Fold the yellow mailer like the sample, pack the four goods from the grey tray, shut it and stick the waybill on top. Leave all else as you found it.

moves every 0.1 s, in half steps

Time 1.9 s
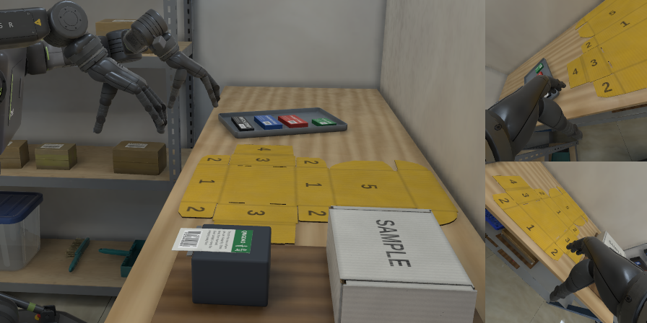C519 R445586525500600500599500517096t515488623i521606624m504606625r487607622l472604602e359541472 L468599631500600500402500483096t515512623i521394624m504394625r487393622l472396602e411571697

R498498501 L498498501
R496490501 L496490501e501506496
R494476502499500498500e503500490 L496476501499500498500e498508490
R494456502e508490486 L494456502e494502483
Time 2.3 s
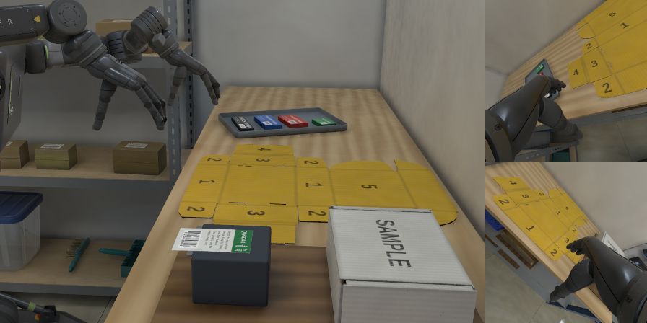C519 R445583525500600500598500517096t515488623i521606624m504606625r487607622l472604602e359541472 L468596631500600500402500483096t515512623i521394624m504394625r487393622l472396602e411571696

R494444502e510482486 L494442502e492492477
R496438501e511470490 L496436501e492486473
R498444501e510468492 L498446501e491482476
R501450502500500500500e506464493 L498452501e490480478
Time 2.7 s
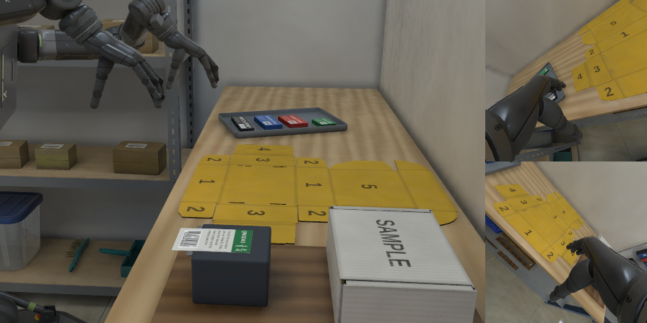C519 R445572525501600500599499517096t515488623i521606624m504606625r487607622l472604602e361536470 L467585631500600500402500483096t515512623i521394624m504394625r487393622l472396602e410569692

R499456503e504460494 L499458503e489478483
R499454503e503458497 L499456503e489478481
R499454503e503458497 L499456503e490480478
R501458502500500500500e505458496 L501460502e491486476
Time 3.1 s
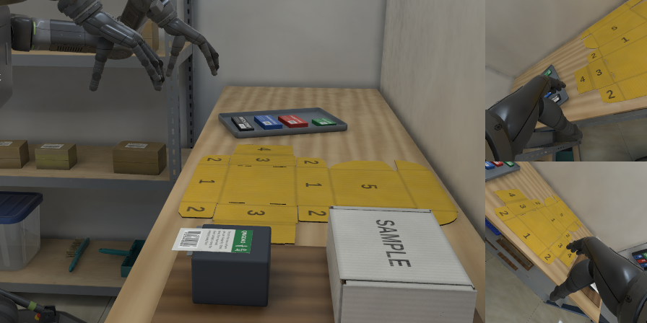C519 R445564525501600500599499517096t515488623i521606624m504606625r487607622l472604602e362528469 L467577631500600500402500483096t515512623i521394624m504394625r487393622l472396602e408565688

R501472502e505464496 L501474502e489496476
R501488502e505482496 L501492502501500502500e494510479
Re504498499
hold
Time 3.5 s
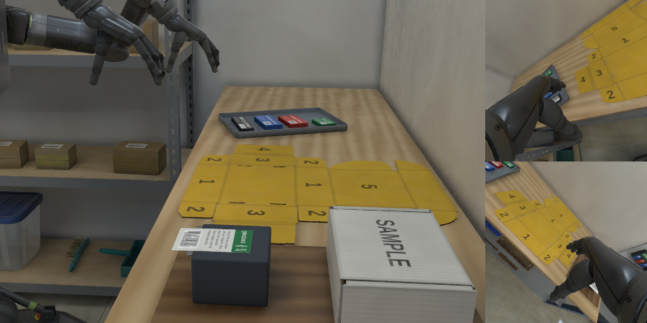C519 R445562525500600500599500517096t515488623i521606624m504606625r487607622l472604602e363523468 L467576631499600500402499483096t515512623i521394624m504394625r487393622l472396602e406566685

R499496503500500500500
hold
hold
B502499495
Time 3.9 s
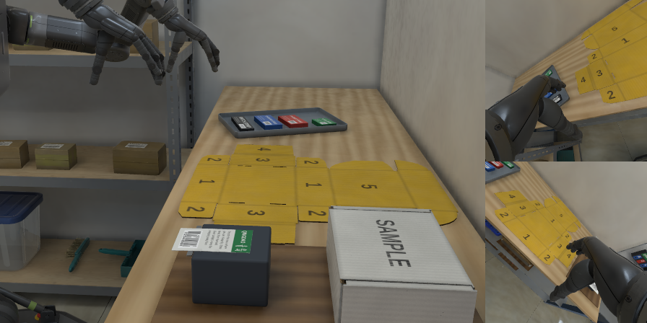C519 R445562525500600500598500517096t515488623i521606624m504606625r487607622l472604602e363524469 L468575631499600500402499483096t515512623i521394624m504394625r487393622l472396602e406566685

B508496482
B516492465
B522489451
B527486439
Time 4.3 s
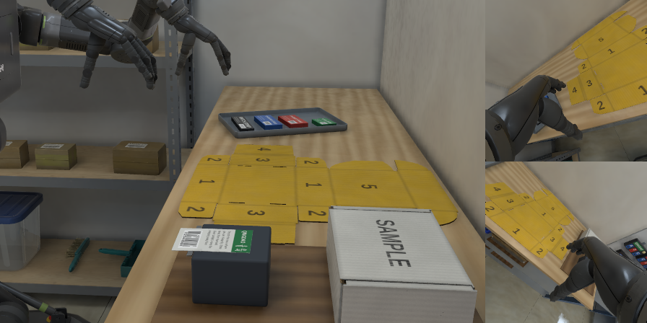C519 R443562511500600500600500506096t515488623i521606624m504606625r487607622l472604602e357524465 L477575614500600500400500493096t515512623i521394624m504394625r487393622l472396602e419565676

B531484431
B532483427
B532483427
B530484432
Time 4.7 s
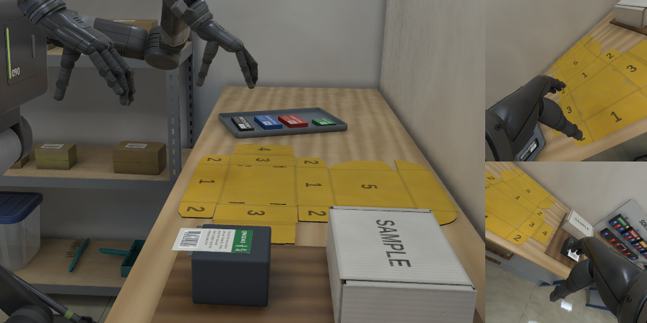C519 R438562485500600500599500486096t515488623i521606624m504606625r487607622l472604602e343524458 L492575579499600500401499514096t515512623i521394624m504394625r487393622l472396602e447565652

B527486439
B521489451
B514493466
B507496484
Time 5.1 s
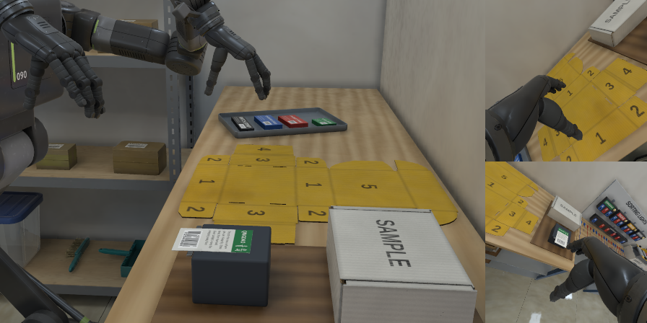C519 R431562470500600501596500473096t515488623i521606624m504606625r487607622l472604602e332524455 L496575556499600501404499527096t515512623i521394624m504394625r487393622l472396602e463565632

hold
hold
hold
hold
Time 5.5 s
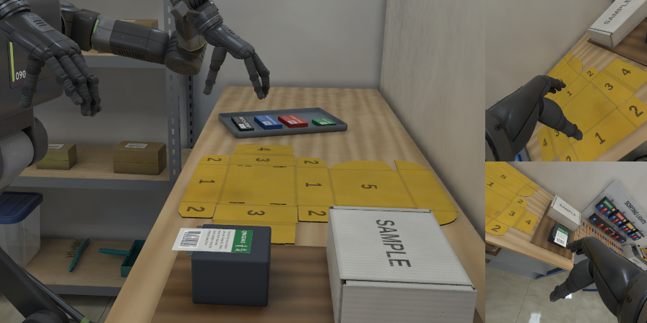C519 R430562470500600500596500473096t515488623i521606624m504606625r487607622l472604602e331523455 L496575556500600500404500527096t515512623i521394624m504394625r487393622l472396602e464565631

hold
hold
hold
hold
Lt501500500i500499500
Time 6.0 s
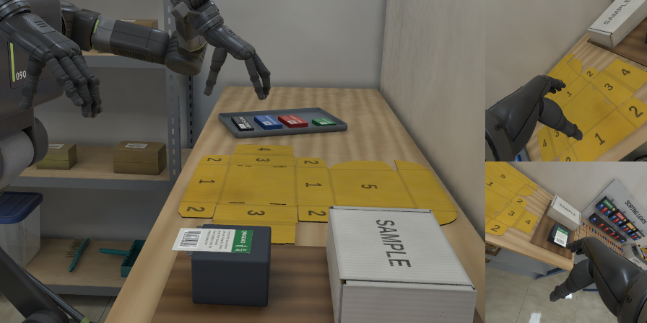C519 R430562470500600500596500473096t515488623i521606624m504606625r487607622l472604602e331524455 L496575556500600500404499527096t515512623i521394624m504394625r487393622l472396602e464565631

Lt524485503i501491496m500495499r500499500
Lt552455494i503480490m500483497r499490497l499498498
Lt558426475i505465476m500470490r497479491l496495496
Lt529411456i505468475m500463481r496475486l491487490
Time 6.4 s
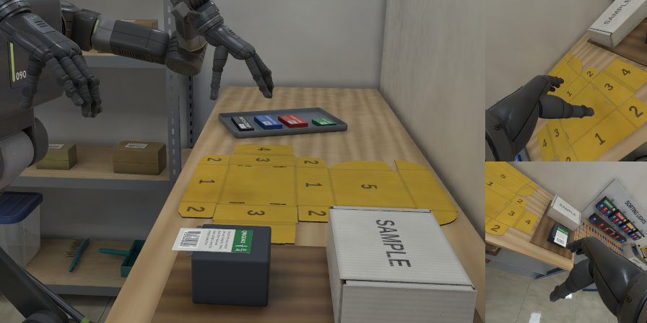C519 R430562470500600500596500473096t515488623i521606624m504606625r487607622l472604602e331524455 L496575556500600500404499527082t566473618i524375614m504376622r486383618l471395602e464565631

Lt494426458i503482483m500476486r496475481l489482484
Lt480456474m500487490r498484486l492485485
Lt483482490i500498497m501493493r499489490l496494492
Lt489493498l499497496
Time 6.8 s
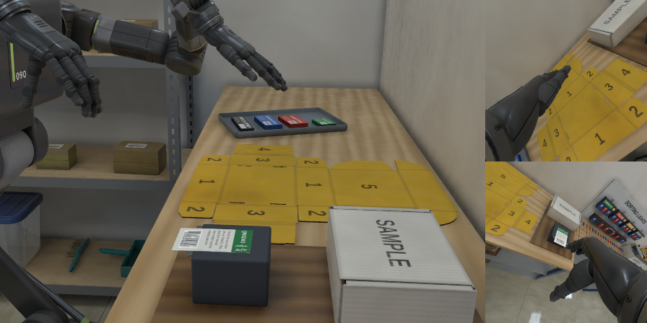C519 R430562470500600500596500473096t515488623i521606624m504606625r487607622l472604602e331524455 L496575556500600500404499527030t561400576i526360601m504350606r483357600l461379588e464565631

Rt502501500i500501500 Lt494496498l499498497
Rt524515503i501509496m500505499r500501500 Lt496498499m500499499
Rt552545494i502520490m500517497r499510496l499503498 Lt501500500
Rt557573475i505535476m500530490r498521491l496505496 Lt501500500
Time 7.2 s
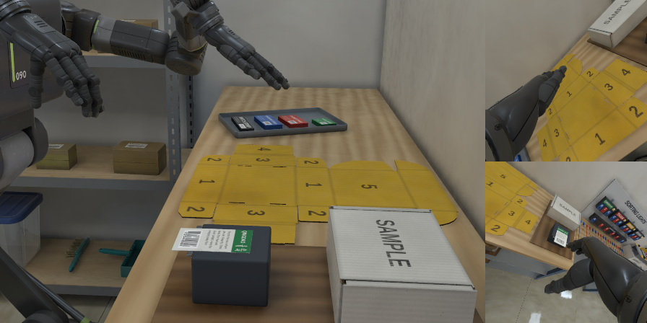C519 R430562470500600500596500473095t541503625i522613621m504613625r487609621l472605602e331524455 L496575556500600500404499527028t556396575i526359601m505347602r483355598l461379588e464565631

Rt529589456i505532475m500537481r496525486l491512490 Lt500500499
Rt494574457i503518483m501528481r496525482l489518483 Lt501500499
Rm501515488r497516487 Lt499500500
Rt483519489i501502497m500506494r499511490l496508491
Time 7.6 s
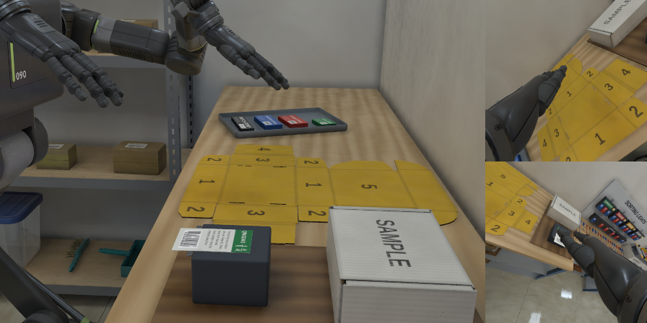C519 R430562470500600500596500473035t566596578i526641601m505651605r483640602l462619590e331524455 L496575556500600500404499527028t557397574i526359601m505347602r483355598l461379588e464565631

Rt490508496l498504495
Rt494503499l499502497
Ri500503496m500501499 L503504509498500501500
Rl499503497 L510514522497500503500
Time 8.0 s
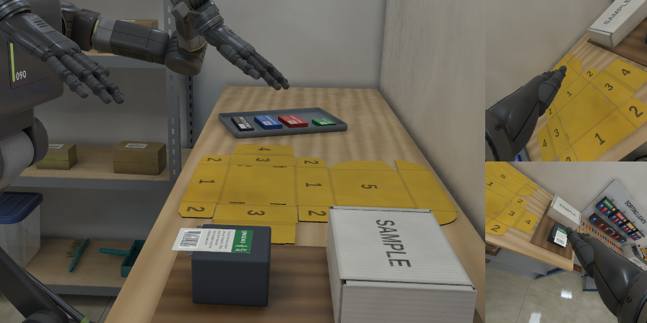C519 R430562470500600500596500473028t556604575i527641601m504653602r483645598l460621588e331524455 L496575556500600500404499527028t555396574i526359601m505347602r483355598l461379588e464566631

L522530543494500507500e491540533
L532544565491500510500e484560549
Rl500500499 L543560589488498509500e475576567
Rl500499501 L548572612490494508500e466580583
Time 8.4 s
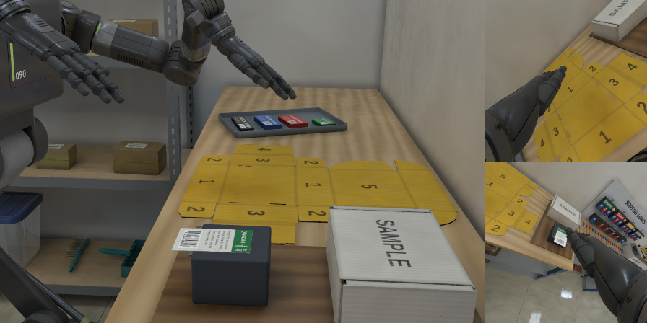C519 R430562470500600500596500473029t555603575i526641601m504654602r483645598l460624584e331523455 L501583566494600495404496527028t555396574i526359601m505347602r483355598l461379588e461575640

L547578634493492505500e456582595
L542580651496492501500e444578602
L533576660499492498500e435568603
L526570665504490494500e429556603
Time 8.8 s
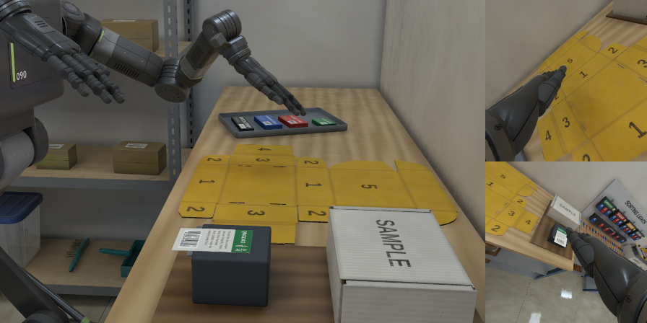C519 R430562470500600500596500473029t555603575i526641601m504654602r483645598l460623585e331524455 L509598593493599491403495522028t555396574i526359600m505347602r483355598l460379588e451590659

L516560660508490493500e430542594
L509548646510492492500e434530582
L504534620511494494500e446518567
L501520591511496494500e460508549
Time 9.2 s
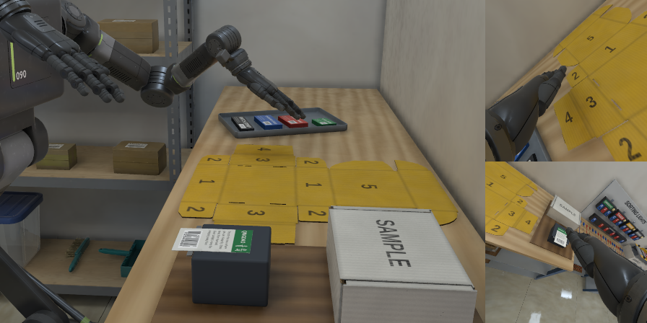C519 R430562470500600500596500473029t555603575i526641601m504654602r483645598l460623585e331524455 L512608621498600496401499517028t555396574i526359600m505347602r483355598l460379588e439596675

L500512558509498495500e475504530
Rt500501500 L500504528
hold
hold
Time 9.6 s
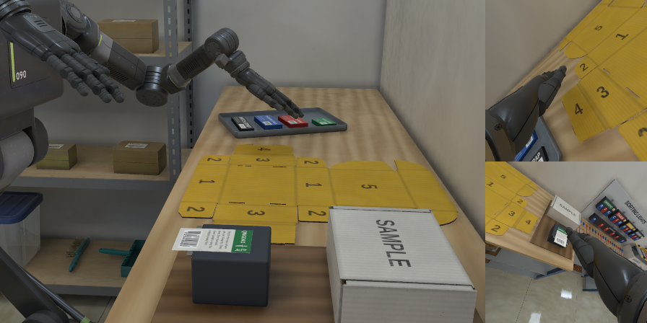C519 R430562470500600500596500473029t556604575i526641601m504654602r483645598l460623585e331524455 L512610628500600500401500516028t555396574i526359600m505347602r483355598l460379588e435597679

Rt501500500 L500498500
Rt500500499
hold
Rt497501500
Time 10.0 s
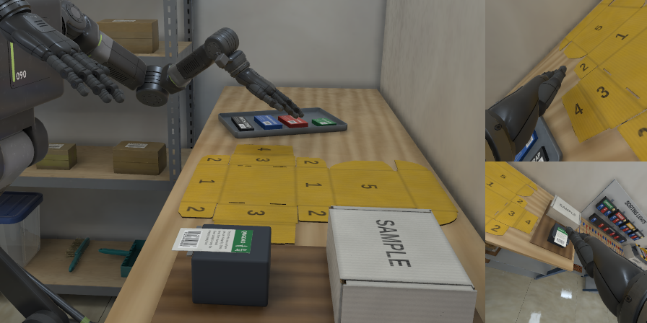C519 R430562470500600500596500473029t557603574i526641601m504654602r483645598l460623585e331524455 L512609628500600500401500516028t555396574i526359600m505347602r483355598l460379588e435597679

Rt494502501
Rt498501501 L499498503
Rt501500500
Rt501500500
Rt501500500
hold
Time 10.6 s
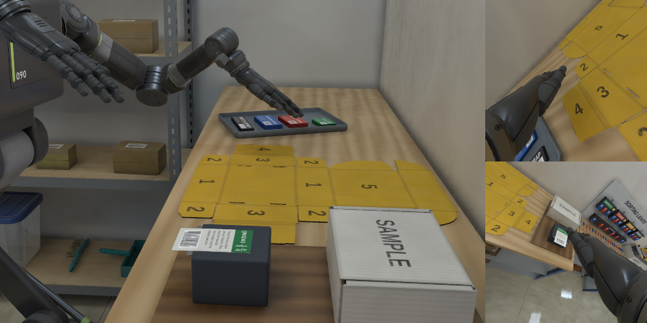C519 R430562470500600500596500473028t555604575i526641601m504654602r483645598l460623585e331524455 L512609628500600500401500516028t555396574i526359600m505347602r483355598l460379587e435597679

hold
R501500497t502499500
R505500492501500497500t501500500 Ll500498497
R508502482501502496500e503528490
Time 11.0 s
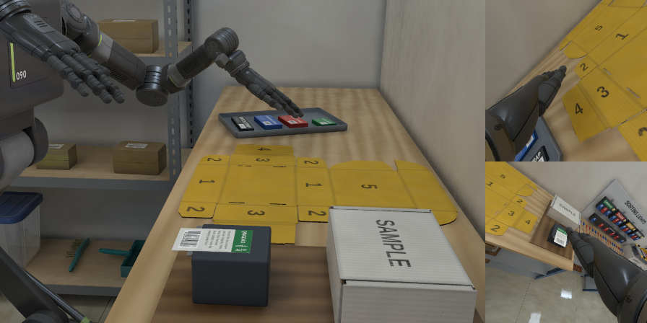C519 R430562470501600500596500473029t556604575i526641600m504654602r483645598l460623585e331524454 L512609629500600500401500516028t555396574i526359600m505347602r483355598l460378587e435597679

R514502474502502493500e503542486
R517508466503502490500t498501500e507554485 Ll499498498
R522512460503504490500t497501500e509560484
R526518454505504490500t497501500e517574483 Ll499498497
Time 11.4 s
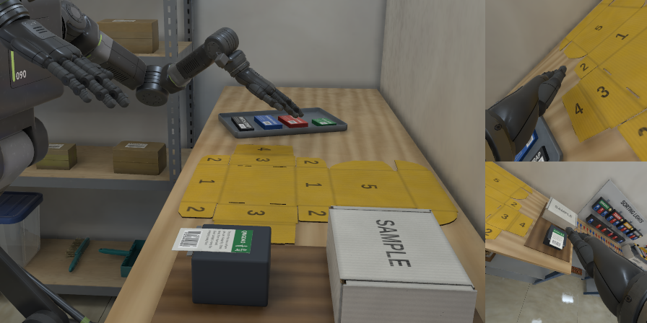C519 R434563464506600502596495471028t555604575i526641600m504654602r483645598l460623585e333533452 L512609628500600500401500516028t555396574i526359600m505347602r483355598l460377586e435597679

R531524452505504490500t499500500e522582484 Ll500498498
R535534451505504490500t502499500e531592485 Ll500500499
R542542453503504490500e539600490 Ll500501501
R549550459504504492500t501500500e549606495 Ll500501501
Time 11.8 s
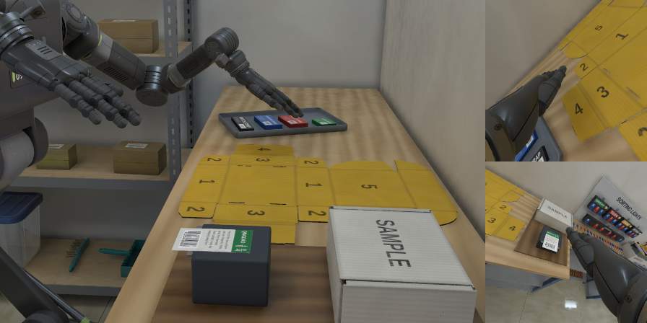C519 R441570454513599505594490469029t555604574i526641600m504654602r483645598l460623585e338550449 L512609628500600500401500516028t555396574i526359600m505347602r483355598l460377585e435597679

R559560468504502494500e560606501
R565568478505502496500e572606510
R574574492506500498500t501500500e581604517
R581576506504496499500e589600527
